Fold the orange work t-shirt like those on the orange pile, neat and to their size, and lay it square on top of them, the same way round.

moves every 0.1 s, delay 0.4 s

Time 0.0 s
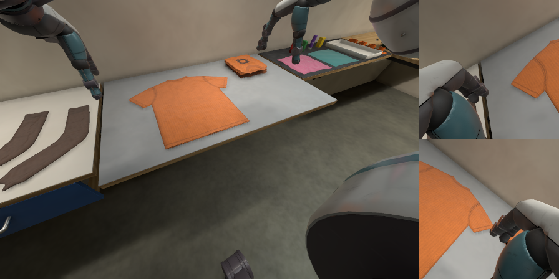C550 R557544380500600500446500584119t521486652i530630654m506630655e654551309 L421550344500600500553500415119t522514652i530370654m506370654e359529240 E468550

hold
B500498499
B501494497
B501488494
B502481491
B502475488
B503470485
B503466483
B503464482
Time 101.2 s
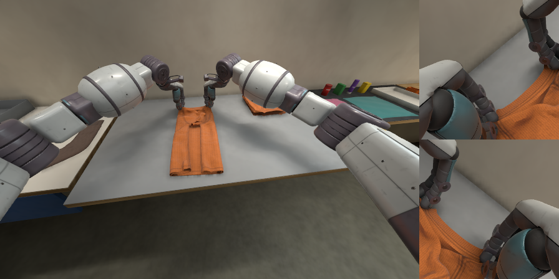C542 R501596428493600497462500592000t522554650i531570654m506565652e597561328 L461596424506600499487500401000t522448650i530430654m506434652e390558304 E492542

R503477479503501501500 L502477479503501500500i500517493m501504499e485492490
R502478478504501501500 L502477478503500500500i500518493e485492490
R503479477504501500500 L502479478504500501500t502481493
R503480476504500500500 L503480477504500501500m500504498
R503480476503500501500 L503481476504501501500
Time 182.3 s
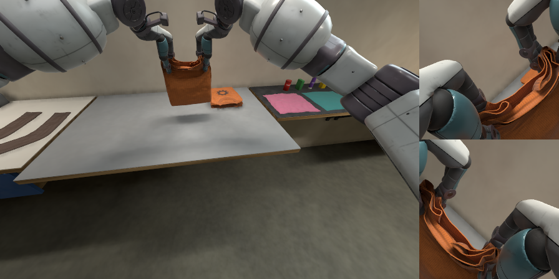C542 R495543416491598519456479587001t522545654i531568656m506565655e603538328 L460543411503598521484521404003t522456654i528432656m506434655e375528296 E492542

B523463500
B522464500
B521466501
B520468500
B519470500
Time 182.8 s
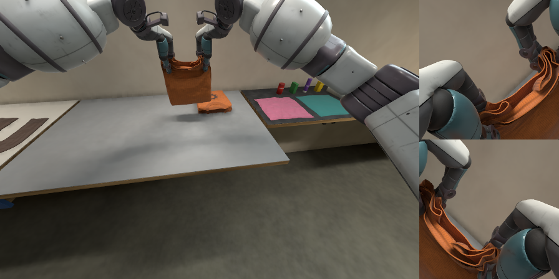C542 R495543416491598519456479587001t522545654i531568656m506565655e603538327 L460543411503598521484521404003t522456654i528432656m506434655e375528296 E492542

B517472500
B515475501
B513478500
B512481500
B511483500
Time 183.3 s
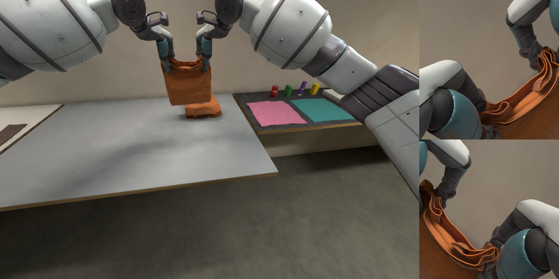C542 R495543416491598519456479588001t522545654i531568656m506565655e603538327 L460543411503598521484521404003t522456654i528432656m506434655e375528295 E492542

B509486500
B506490500
B504493500
hold
hold
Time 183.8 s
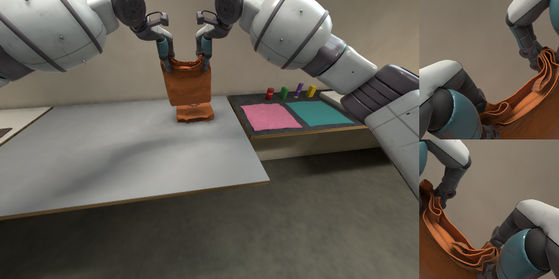C542 R495543416491598519456479587001t522545654i531568656m506565655e603538327 L460543411503598521484521404003t522456654i528432656m506434655e375528295 E492542

hold
hold
hold
hold
R500500500
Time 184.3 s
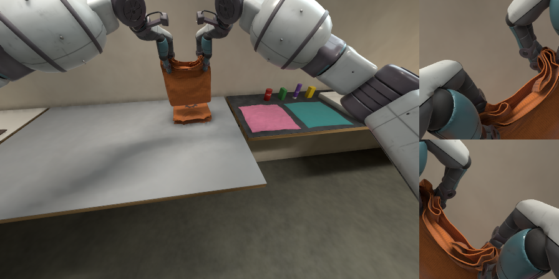C542 R495543416491598519456479587001t522545654i531568656m506565655e603538327 L460543411503598521484521404003t522456654i528432656m506434655e375528295 E492542

hold
hold
hold
hold
R500500501 L500500501
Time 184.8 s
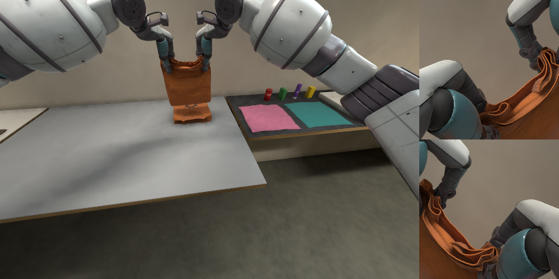C542 R495543416491598519456479588001t522545654i531568656m506565655e603538327 L460543411503598521484521404003t522456654i528432656m506434655e375528295 E492542

R500500503 L499500503
R500499506501500501500 L499500506501500500500
R499499510 L498499510502500500500
R499500514502500501500 L498499513502500500500
R498500516503500501500 L497499516502500499500
R498500518503500501500 L497501519503500499500
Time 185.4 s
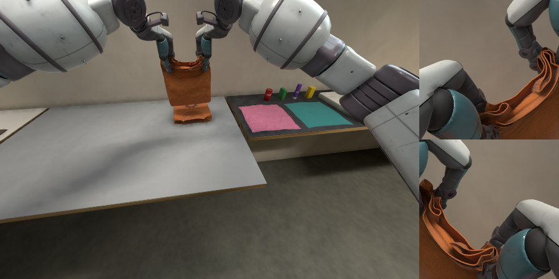C542 R495543417491598519456479587001t522545654i531568656m506565655e602538328 L459543412503598521484521404003t522456654i528432656m506434655e375529296 E492542

R497499520503500501500 L496501520504500500500
R497500521503500501500 L496501520504500500500
R497501521503500501500 L496501520503500500500e506500504
R497501521503500502500 L496502521503500500500
R497501521504500502500e492500503 L497502521504500500500
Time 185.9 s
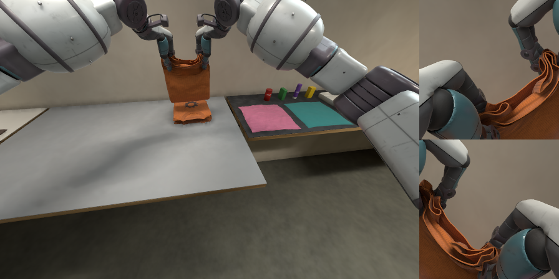C542 R494543425489597522457475587001t522545654i531568656m506565655e600539329 L459543420505597525484525405003t521456654i528432656m506434655e378530298 E492542

R498503521504500501500 L497504521504500499500
R498504520504500501500 L496504520504500499500
R497505520503500502500 L496505520504500500500
R497506520503500502500 L497506520504500500500
R498507520503500501500 L497508520503499500500
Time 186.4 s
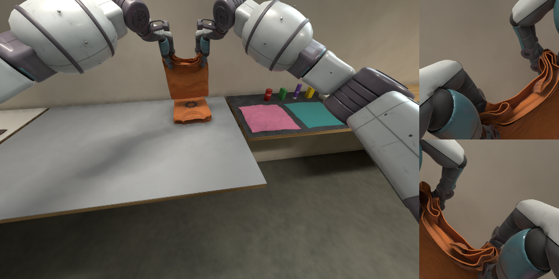C542 R492544437486595528457469585001t522545654i531568656m506565655e594540331 L457544432505595531484531406003t521455654i528432656m506434655e383532301 E492542

R498508519504500501500 L496509519503499499500e508504506
R497509517504500502500 L497509517504500499500e506504505
R498509515 L497509515504500500500
R499508512502500501500 L498508512503500500500
R499506509502500501500 L498507509502500500500
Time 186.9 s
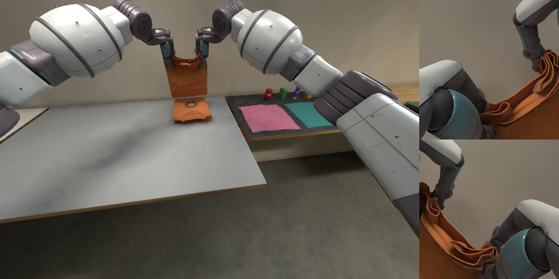C542 R490547446484593532458465584001t522545654i531568656m506565655e590542332 L455547441506593535485536408003t521455654i528432656m506434655e386534304 E492542

R499505506 L498505505
R499503503 L499503503501500500500
R500501501501501500500 L500501501
hold
R501500500
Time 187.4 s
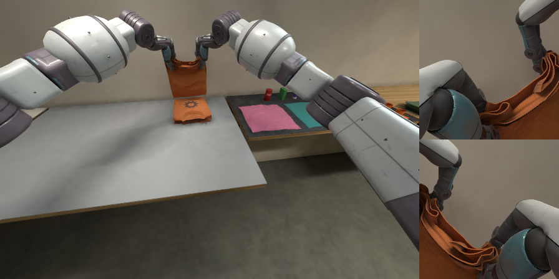C542 R489551453482592535459460582001t522545654i531568656m506565655e586545333 L454551448507592539485540410003t521455654i528432656m506434655e389537306 E492542

hold
hold
hold
hold
hold
R500501500 L500501500
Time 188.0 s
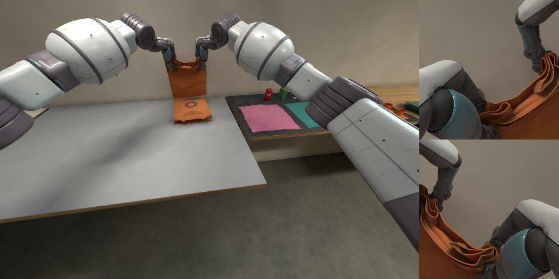C542 R489552454482591536460459582001t522545654i531568656m506565655e586546333 L454552448507591540485540410003t521455654i528432656m506434655e390537306 E492542

R500502499 L500502499
R501504497501500500500e507500498 L500504497501500500500
R501506496 L500506496
R502508493501499500500 L501508493502500500500
R501510491501499501500 L501509491502500500500
R502511489502500501500 L501512488502500500500
R503512486503500501500 L501512486502500499500
R503513483503500501500 L502513483503500499500e485508490
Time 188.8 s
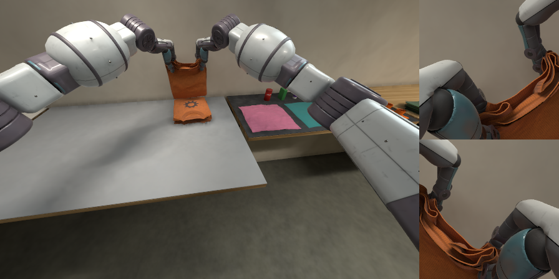C542 R490553453482591537460458582001t522545654i531568656m506565655e588546332 L454553448507591541485541410003t521455654i528432656m506434655e388539305 E492542

R504513482502500502500 L502513482503500500500e484510488
R503513482502500502500 L503513481503500500500e486512489
R504513482502500501500 L502513481502500499500e486513488
R503513482503500501500 L503513482502500499500
R503513482503500501500 L502513482503500500500
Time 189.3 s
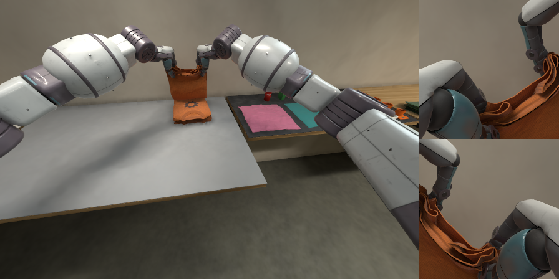C542 R491559446480589541460455580001t522545654i531568656m506565655e595553329 L455559441508589545486545412003t521455654i528432656m506434655e382544301 E492542

R503514482502500501500 L503514482503501500500
R503513482502500501500 L502514482503501499500
R503514482502500501500 L502514482503500499500
R502515483503500501500 L502514483
R503515484503500502500e513512490 L503515483502500500500e491511489
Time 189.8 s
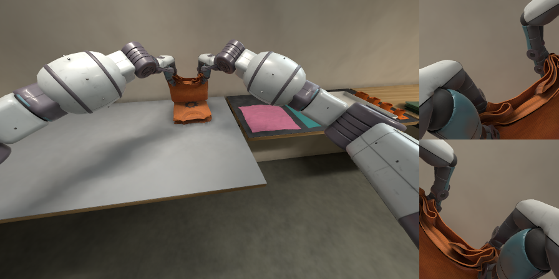C542 R492566437478586545462450577001t522545654i531568656m506565655e603561325 L457565432508587549486550415003t521455654i528432656m506433655e375551295 E492542

R503516484e513512490 L503516484503500500500
R503516485502500501500e511514490 L502517484503500500500
R502518486503500501500e510516489 L502517486503500499500
R502518487503500501500e509516489 L502518487503500499500
R503518487503500501500 L502519487503500500500
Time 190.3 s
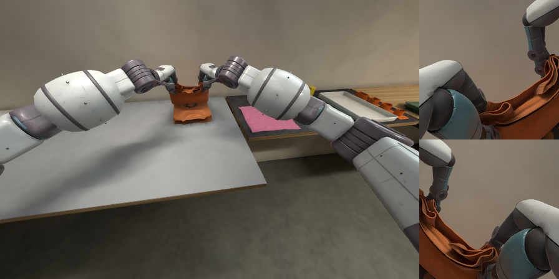C542 R493573428476584549463445575001t522545654i531568656m506565655e610568320 L458572423509584554486554417003t521455654i528432656m506433655e370558289 E492542

R502519489502500501500 L501519489503500500500
R502518491502500501500 L501518490
R501517493502500501500 L500517493502500500500
R501515494502500501500 L501514495502500500500
R501511496 L501512496502500500500
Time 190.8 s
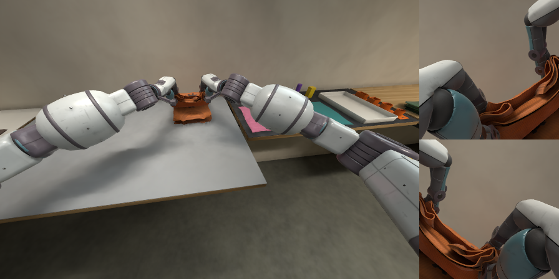C542 R494581421474581553464441572001t522546654i531568656m506565655e615576314 L459581416510581558487559420003t521455654i528432656m506433655e366567283 E492542

R501508498501500501500 L500509497
R500506499 L500507498e499503497
R500505499 L500504499e499500499
Le499499499
hold
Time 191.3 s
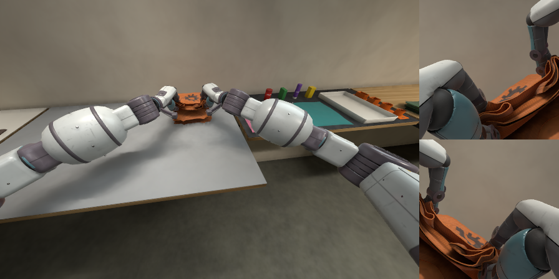C542 R495589417472578556465438570001t522546654i531568656m506565655e617583310 L460589412510578561487562423003t521455654i528432656m506433655e366574280 E492542

hold
hold
hold
R500501500499500499500t502530488 L499500500499500500500t503470488
R501501499498500498500t501522492i498486494m501495497 L499501499497500500500t502477492i501515494m500506497
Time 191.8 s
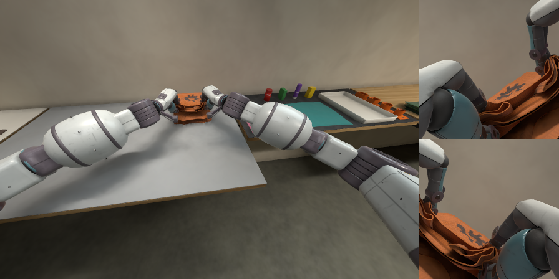C542 R495591417472578556466437570001t522546654i531568656m506565655e617585309 L460591412510578562487563423003t521455654i528432656m506433655e366575279 E492542

R501500498497500498500t500507497i499497498m500503499 L499501498496500500500t501492497i501499499m500498499
R501500498496500498500t499504499i499498499m500501500 L500500498496500501500t500495499i501501498m500500499
R501500498496500498500t499499499i500502499m500504500 L500500498496500501500t499500499i500498499m500497499
R501500498496500498500t499501499i500500499m500502500 L500500498496500501500t499499499i500502498m500499499
R501499498496500498500t499498499i500503499m500506500 L499500497496500501500t499502499i500499498m500496499
R501499498496500498500t499501499i499500499m500503499 L499499497496500500500t499500499i500501498m500498499
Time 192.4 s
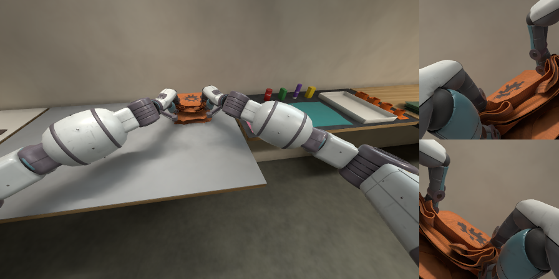C542 R495592416473580554465440571002t522545654i530569656m506567655e617584310 L459591411510580559487560421004t522455654i530431656m506432655e365574279 E492542

R502499498496500498500t500497499i499504499m500505499e502489504 L500499497496500500500t499503499i500497499m500495500
R501499498497500498500t500498499m500501500 L500499498496500501500t499503499m500498500
R501498498497500499500t500494499i500507499m500504500 L500499498496500501500t499507500i500494500m500495501
R501500497496500499500t500496500i500503500m500502500 L499499498496500501500t500505500m500498500e499488503
R502499497496500498500t500494501i500505501m500505500 L500500497496500500500t500505500i500494500m500495500
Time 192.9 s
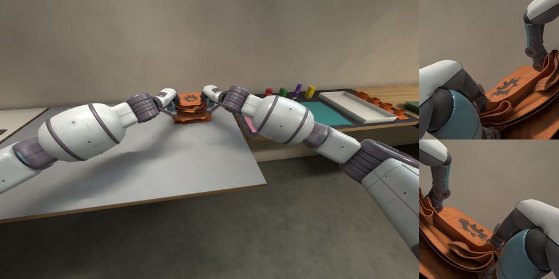C542 R496592415476584548463446575009t521543653i530573654m506574655e617580311 L459591410509584554486554417010t522457653i530427654m506427654e365570280 E492542

R501499497496499498500 L500499497496500500500t501502501i500498501m500497500
R501499498496500498500t500494501i500506501m500507501 L500499497496500501500t500504501i500496501m500494501
R501499498496500498500t500498500i500501500m500502500 L499499498496500501500t500502500m500497500
R501499498497500498500t500496500i500504500m500504500 L500499497495500501500t500505500i500495500m500495500
R501499497497500498500t500499500i501500500m500501500 L500499497496500500500t500501500i499500500m500500499
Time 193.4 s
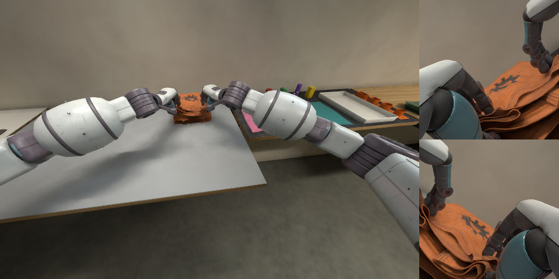C542 R496591413479588543461452579020t521538653i529579654m506578654e618576313 L459591408508587548486548414022t521463653i530421654m506422654e365566282 E492542

R501499497496500498500t500496500i500504500m500504500 L500498497496500500500t500503500i500498500m500497500
R501499497496500498500t500499500i500501500m500501500 L499500497496500501500t500501500m500499500
R501499498496500498500t501496500i500504500m500504500 L500499498496501501500t500505500i500495500m500495500
R501499498496500499500t501493500i500506500m500506500 L500499498496501501500t500507500i500493500m500493500
R500499498497500499500t500490500i500509500m500509500 L500499498496500501500t500509500i500491500m500491500
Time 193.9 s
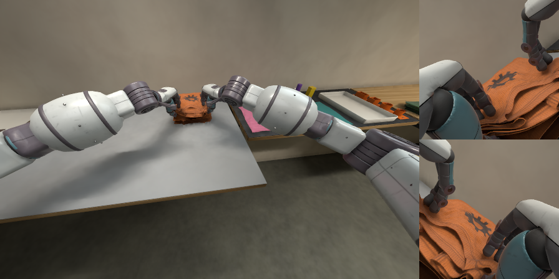C542 R497591412482591538460458581031t521532653i530584655m506584655e617573314 L459591406507591541485542410033t521468653i530415655m506416654e365563283 E492542

R500500497497500498500t500493500i500507500 L501500497496500500500
R500500495497500498500 L501500495497500500500
R501500492497500499500 L501500492497500500500
R502501490497500499500e504495499 L502501490497500501500
R502501489498500499500e504494499 L502501489497500501500
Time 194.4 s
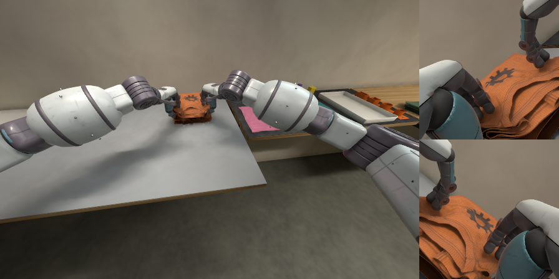C542 R498591411484594532459465584046t521525653i530591655m506591655e617570315 L459591405506594535484535408047t521475653i530409655m506408654e365560284 E492542

R502501489498500498500 L502501489497500501500
R502501488497500498500 L501501488497500500500
R501501487497500499500 L502501487497500500500
R501501487497500499500 L502501487497500500500
R502501487497500499500 L503500487497500501500e497493499
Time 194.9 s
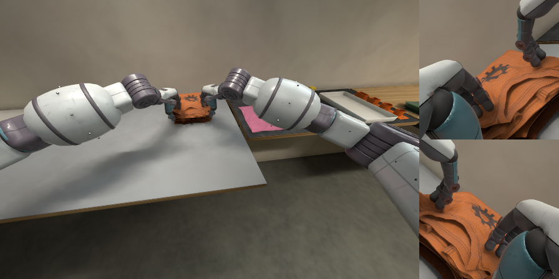C542 R498591406487595527458470585053t521521653i530595655m506595655e618568315 L459591400505596529484530406053t521479653i530405655m506405654e364558284 E492542

R502500486497500499500 L503500487497500501500
R502500486497500498500 L503500486497500501500
R502500486497500498500 L502501485496500500500
R502500486497500498500 L502500486497500500500
R502500487497500499500 L501500488497500500500
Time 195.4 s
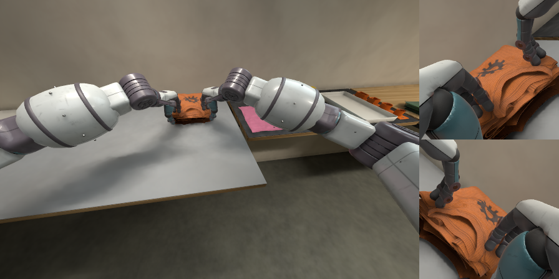C542 R499592400489597523457475587053t521521653i530595655m506595655e619567315 L460592394504597525484525405054t521479653i530405655m506405654e363557283 E492542

R501499491497500499500 L502500491497500501500
R501499494497500499500 L501499494496500501500
R500498496497500499500e499493502 L501498496
R501497497497500498500 L500496497497500500500
R502492496497500498500 L500492495497500500500
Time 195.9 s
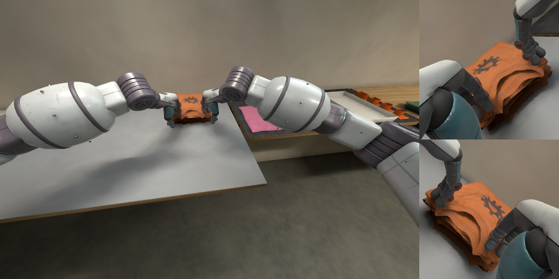C542 R501592392491598518457480588053t521521653i530595655m506595655e621567314 L461592386504598520484520403054t521479653i530405655m506405654e362556281 E492542

R503489494 L499488493497500501500
R505485493498500499500 L497485493497500501500
R506483494497500499500 L496483494497500500500
R507479496497500499500 L494480494497500500500e497486499
R509477498497500498500 L492478495497500501500e497484499
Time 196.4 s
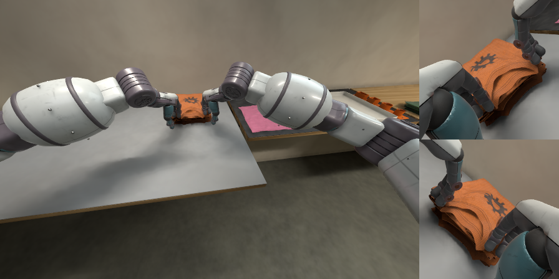C542 R501590389494599513456485589053t521521653i530595655m506595655e621564315 L462590384503599515484515402054t521479653i530405655m506405654e362554282 E492542

R511475499497499498500 L490474496497500501500e496484498
R511473500497500499500 L490473497497500500500e497485498
R509478501497500499500 L491477498497500500500
R506483501498500499500 L493483499497500501500
R503493501 L496492500
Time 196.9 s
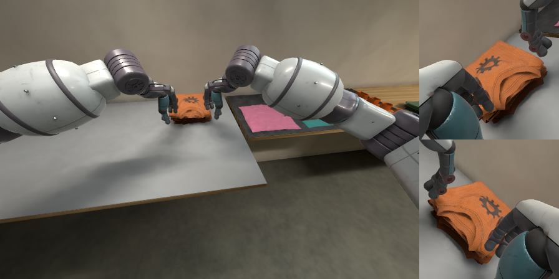C542 R505580387496600508456491589053t521521653i530595655m506595655e622557315 L458580380501600509483509402054t521479653i530405655m506405654e360547281 E492542

R502498501499500499500 L499498500499500500500
hold
hold
R500499499t500499500i500501500m500501500 L500499499
R501498498 L500498498
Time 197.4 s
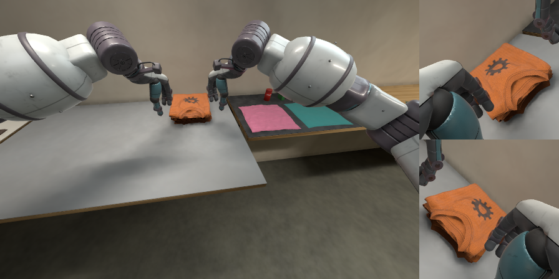C542 R509571387497600505455494589053t521521653i530595655m506595655e622553316 L455571379501600505483505402054t521479653i530405655m506405654e360542281 E492542

R502497495t500495500i500504500m500504500 L499497495t501504500i500496500m500496500
R503496493t500499500i500501500m500501500e507496496 L499496492t501501500i500499500m500499500
R505494490t500496500i500504500m500503500e509493495 L499494489t500504500i500497500m500497500
R506493488t500499500i500501500m500501500e508495495 L499493487t500501500i500499500m500499500
R506493487t500495500i500504500m500504500 L498493486t500504500i500496500m500496500
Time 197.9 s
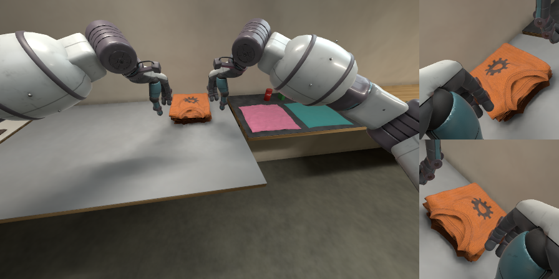C542 R509571386498600504455495589055t521521653i530596655m505596655e622553316 L455571378501600505483505402054t521479653i530405655m506405654e360542281 E492542

R506493488t500499500i500501500m500501500 L498493486t500501500i500499500m500499500
R507493488t500496500i500504500m500504500 L498493487t500504500i500496500m500496500
R506493487t500499500i500501500m500501500 L498492486t500501500i500499500m500499500
R506492486t500496500i500504500m500504500 L498492486t500505500i500496500m500496500
R506492487500500500500t500499500i500501500m500501500 L498493486t500501500i500499500m500499500
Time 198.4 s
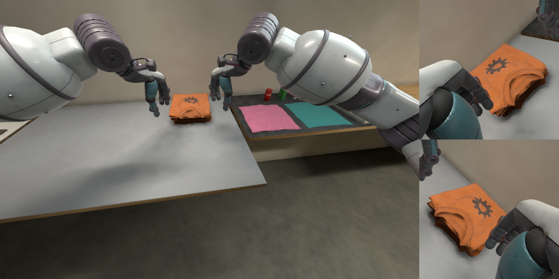C542 R512568381498600505455495589064t521516653i530600655m505600655e626551314 L454568372501600505483505402062t521483653i530401655m506400654e357541278 E492542

R507493487t500496500i500504500m500504500 L498493486t500504500i500496500m500496500
R507493488t500499500i500501500m500501500 L498492486t500501500i500499500m500499500e495493493
R506493488t500495500i500504500m500504500 L498492486t500505500i500496500m500496500e494492492
R505493488t500493500i500507500m500507500 L498493487t500507500i500493500m500493500
R505494489t500490500i500510500m500510500e506493495 L499495488t500510500i500490500m500490500
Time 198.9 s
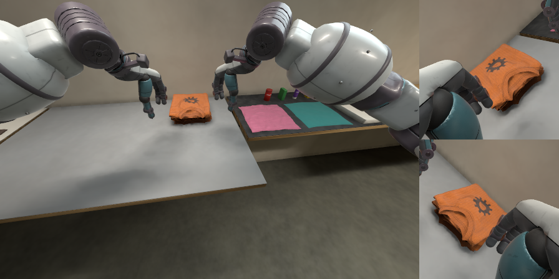C542 R515564374498600505455495589070t521513653i530603655m505603655e630550311 L453564365501600505483505402069t521486653i530397655m506397654e354540274 E492542

R504495492t501489500i500511500m500511500 L499495491t500511500i500489500m500489500
R503496495t501489500i500511500m501511500 L499496494t500511500i500489500m500489500
R502498497t500489500i500509500m501511500 L499498497t500511500i500492500m500489500
R501499499t500489499i500506500m500511500 L500499499t501511499i500490499m500489500
Rt500492499i500505500m500508500 Lt501509499i500491499m500491500
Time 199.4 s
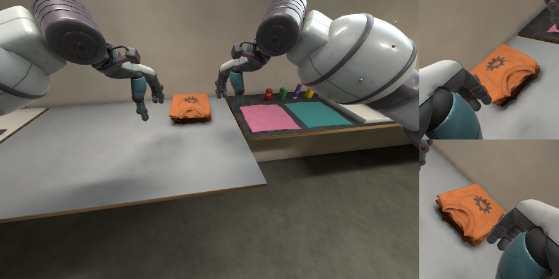C542 R518560368498600505456495589089t521503653i530613655m505613655e634548308 L452560358501600505483505402088t521496653i530388655m506388654e352537271 E492542

Ri500506499
hold
hold
hold
hold
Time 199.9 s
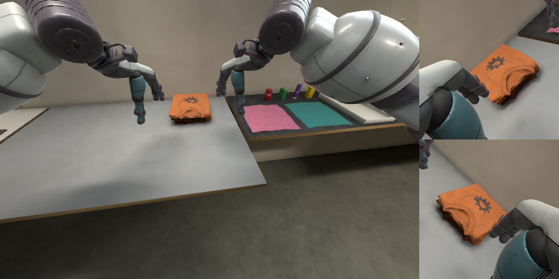C542 R519559367498600505455495589119t521487652i530627654m506629655e635547307 L452559357501600505483505402119t522512652i530371654m505371655e351537270 E492542

hold
hold
hold
hold
hold
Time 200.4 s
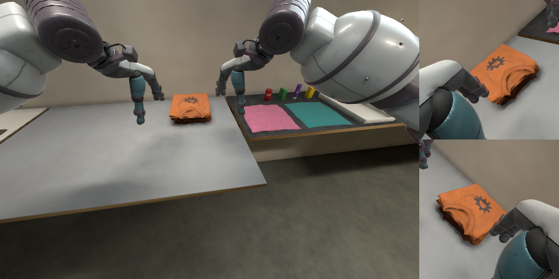C542 R519559367498600505455495589119t522486652i530630653m506630655e634547307 L452559357501600505483505402119t522514652i530372654m505370655e351537270 E492542

hold
hold
hold
hold
hold
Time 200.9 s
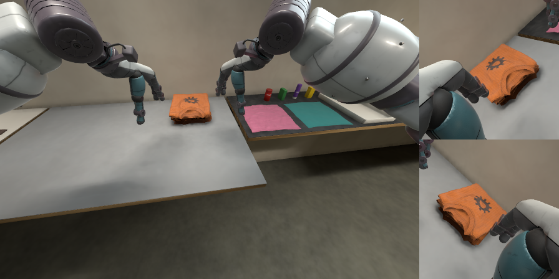C542 R519559367498600505455495589119t522486652i530630653m506630655e634547307 L452559357501600505483505402119t522514652i530372654m505370655e351537270 E492542

done
